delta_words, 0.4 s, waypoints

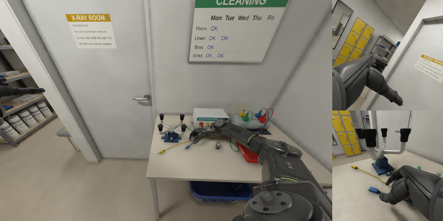R 175 564 500, -50 76 -40, -62 0 78, 14, tips 13 20 104, 12 58 105, 6 36 63, -8 34 56, -18 33 50. L -401 111 293, 2 18 98, 97 23 -6, 81, tips 13 10 103, 18 -89 104, 3 -89 105, -11 -90 102, -24 -88 86. Base. Head -28 33. Camera 604, 0 55 84, 100 0 0

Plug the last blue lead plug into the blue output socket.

R left 29 down 25 near 23 close 1t500500500i500500500m500500500l500500500 E501501
